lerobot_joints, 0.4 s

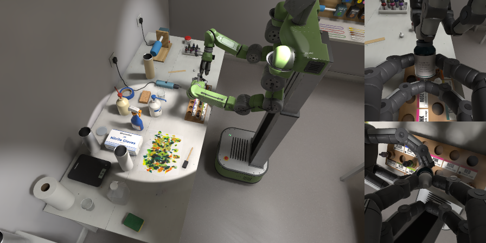R joints 5 -34 96 45 159 136 -154, 460 -110 217, 2 48 -88, 31 -84 -45, 13, tips 19 -14 147, 18 15 147, -18 6 144, -18 -8 143. L joints -7 -18 61 50 94 -103 39, 475 -73 168, -1 -88 -47, -100 0 1, 19, tips 19 17 146, 18 -18 146, -18 -5 141, -18 5 140. Torso joints 738. Base. Camera 319 1092 1328, 14 -56 -82, -97 -25 1
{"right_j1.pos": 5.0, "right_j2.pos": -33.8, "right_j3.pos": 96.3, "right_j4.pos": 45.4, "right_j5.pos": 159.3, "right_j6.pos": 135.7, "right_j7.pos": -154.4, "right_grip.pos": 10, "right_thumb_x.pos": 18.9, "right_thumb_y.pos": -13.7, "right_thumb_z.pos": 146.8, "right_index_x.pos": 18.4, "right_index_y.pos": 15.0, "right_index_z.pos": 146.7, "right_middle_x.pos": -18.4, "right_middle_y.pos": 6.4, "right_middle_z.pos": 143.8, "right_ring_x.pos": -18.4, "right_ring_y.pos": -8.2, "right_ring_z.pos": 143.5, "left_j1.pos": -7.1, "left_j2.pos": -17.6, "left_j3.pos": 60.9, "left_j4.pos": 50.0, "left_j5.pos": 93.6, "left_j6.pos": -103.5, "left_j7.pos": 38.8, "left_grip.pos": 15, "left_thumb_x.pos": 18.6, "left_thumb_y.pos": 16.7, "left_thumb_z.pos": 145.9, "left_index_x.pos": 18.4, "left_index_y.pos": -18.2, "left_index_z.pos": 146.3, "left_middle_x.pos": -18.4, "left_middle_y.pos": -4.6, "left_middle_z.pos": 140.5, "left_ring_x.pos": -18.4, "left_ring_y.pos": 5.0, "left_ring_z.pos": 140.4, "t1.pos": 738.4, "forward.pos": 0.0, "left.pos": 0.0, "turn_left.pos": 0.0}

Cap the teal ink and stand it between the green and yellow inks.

{"right_j1.pos": 3.7, "right_j2.pos": -32.2, "right_j3.pos": 92.0, "right_j4.pos": 51.2, "right_j5.pos": 156.5, "right_j6.pos": 139.3, "right_j7.pos": -130.5, "right_grip.pos": 0, "right_thumb_x.pos": 18.9, "right_thumb_y.pos": -3.8, "right_thumb_z.pos": 142.9, "right_index_x.pos": 16.4, "right_index_y.pos": 2.4, "right_index_z.pos": 141.6, "right_middle_x.pos": -18.4, "right_middle_y.pos": 3.2, "right_middle_z.pos": 141.7, "right_ring_x.pos": -18.4, "right_ring_y.pos": -4.6, "right_ring_z.pos": 142.5, "left_j1.pos": -7.1, "left_j2.pos": -18.4, "left_j3.pos": 63.0, "left_j4.pos": 48.6, "left_j5.pos": 93.6, "left_j6.pos": -103.4, "left_j7.pos": 38.5, "left_grip.pos": 3, "left_thumb_x.pos": 18.5, "left_thumb_y.pos": -13.9, "left_thumb_z.pos": 128.9, "left_index_x.pos": 18.4, "left_index_y.pos": 25.3, "left_index_z.pos": 119.0, "left_middle_x.pos": -18.4, "left_middle_y.pos": 22.0, "left_middle_z.pos": 122.9, "left_ring_x.pos": -18.4, "left_ring_y.pos": -21.7, "left_ring_z.pos": 122.8, "t1.pos": 735.5, "forward.pos": 0.1, "left.pos": 0.1, "turn_left.pos": 0.0}
